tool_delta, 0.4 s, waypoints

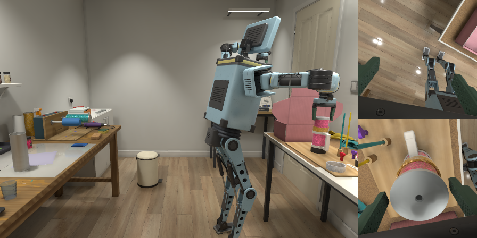R 862 252 1387, 0 100 0, -100 0 1, 92. L 715 -64 2083, 0 100 0, 24 0 -97, 110. Base. Camera 472, 0 18 98, 100 0 0

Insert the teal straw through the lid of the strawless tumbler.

R519481446500500500459 L500500500500500500500 B500500500
